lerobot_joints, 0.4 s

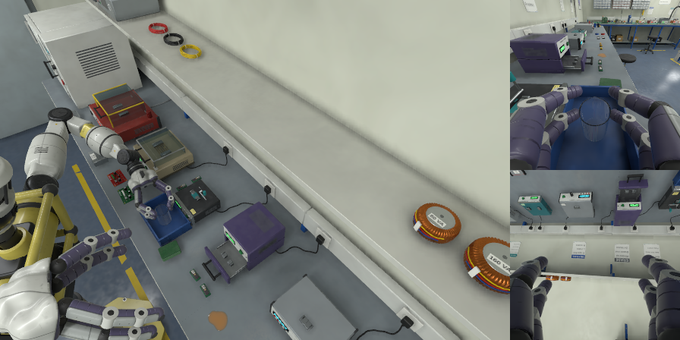R joints 132 58 -59 114 -84 97 131, 539 -363 683, 84 23 -50, -31 95 -8, 202, tips 29 -117 235, 29 116 235, -29 116 235, -29 -116 235. L joints 53 93 -63 139 -51 24 -141, 505 267 109, 37 -83 -41, -91 -40 0, 56, tips 29 41 234, 29 -40 234, -29 -46 235, -29 46 235. Torso joints 569. Camera 733 -704 1350, 18 66 -73, 97 -26 0
{"right_j1.pos": 131.9, "right_j2.pos": 58.4, "right_j3.pos": -59.3, "right_j4.pos": 113.6, "right_j5.pos": -84.1, "right_j6.pos": 97.3, "right_j7.pos": 131.4, "right_grip.pos": 100, "right_thumb_x.pos": 29.5, "right_thumb_y.pos": -116.6, "right_thumb_z.pos": 234.7, "right_index_x.pos": 29.5, "right_index_y.pos": 116.4, "right_index_z.pos": 234.7, "right_middle_x.pos": -29.5, "right_middle_y.pos": 116.4, "right_middle_z.pos": 234.7, "right_ring_x.pos": -29.5, "right_ring_y.pos": -116.4, "right_ring_z.pos": 234.7, "left_j1.pos": 52.9, "left_j2.pos": 92.6, "left_j3.pos": -63.1, "left_j4.pos": 139.2, "left_j5.pos": -51.1, "left_j6.pos": 24.1, "left_j7.pos": -141.1, "left_grip.pos": 28, "left_thumb_x.pos": 29.5, "left_thumb_y.pos": 41.4, "left_thumb_z.pos": 234.1, "left_index_x.pos": 29.5, "left_index_y.pos": -40.3, "left_index_z.pos": 234.1, "left_middle_x.pos": -29.5, "left_middle_y.pos": -46.2, "left_middle_z.pos": 235.3, "left_ring_x.pos": -29.5, "left_ring_y.pos": 46.4, "left_ring_z.pos": 235.0, "t1.pos": 569.3}

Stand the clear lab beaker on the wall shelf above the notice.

{"right_j1.pos": 131.9, "right_j2.pos": 58.4, "right_j3.pos": -59.3, "right_j4.pos": 113.6, "right_j5.pos": -84.1, "right_j6.pos": 97.3, "right_j7.pos": 131.4, "right_grip.pos": 100, "right_thumb_x.pos": 29.5, "right_thumb_y.pos": -116.6, "right_thumb_z.pos": 234.7, "right_index_x.pos": 29.5, "right_index_y.pos": 116.3, "right_index_z.pos": 234.7, "right_middle_x.pos": -29.5, "right_middle_y.pos": 116.3, "right_middle_z.pos": 234.7, "right_ring_x.pos": -29.5, "right_ring_y.pos": -116.3, "right_ring_z.pos": 234.7, "left_j1.pos": 56.9, "left_j2.pos": 93.1, "left_j3.pos": -57.0, "left_j4.pos": 139.2, "left_j5.pos": -50.8, "left_j6.pos": 29.4, "left_j7.pos": -132.9, "left_grip.pos": 30, "left_thumb_x.pos": 29.5, "left_thumb_y.pos": 43.7, "left_thumb_z.pos": 234.5, "left_index_x.pos": 29.5, "left_index_y.pos": -43.7, "left_index_z.pos": 234.8, "left_middle_x.pos": -29.5, "left_middle_y.pos": -40.2, "left_middle_z.pos": 234.7, "left_ring_x.pos": -29.5, "left_ring_y.pos": 40.3, "left_ring_z.pos": 234.6, "t1.pos": 569.3}
